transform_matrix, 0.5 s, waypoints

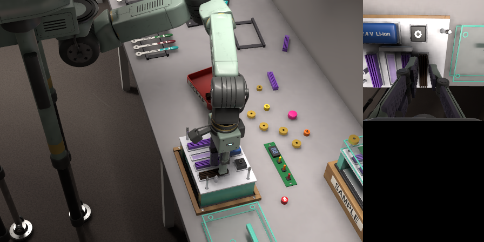R 496 -428 113, 0 0 -100, -1 -100 0, 20. Base. Camera 164 -1179 1135, 20 65 -73, 96 -29 0
matrix: 1.000 -0.008 0.001 0.496 -0.008 -1.000 0.004 -0.428 0.001 -0.004 -1.000 0.113; gripper: 0.020
base: 0.000 0.000 0.000

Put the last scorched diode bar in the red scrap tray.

matrix: 1.000 -0.017 0.001 0.496 -0.017 -1.000 0.004 -0.428 0.001 -0.004 -1.000 0.094
